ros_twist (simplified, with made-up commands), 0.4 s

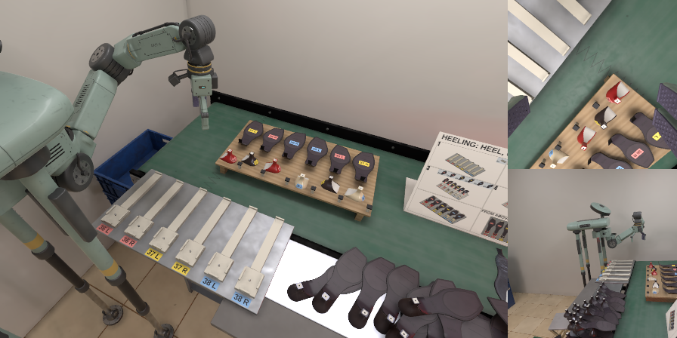R 511 -291 308, -3 4 -100, 85 53 -1, 120. Base. Camera -121 -635 783, 69 19 -70, 29 -96 3

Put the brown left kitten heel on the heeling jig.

twist: {linear: {x: 0.174, y: -0.065, z: 0.068}, angular: {x: -0.10, y: -0.06, z: -0.10}}
gripper: {position: 0.120}
cmd_vel: {linear: {x: 0.000, y: 0.000}, angular: {z: 0.000}}
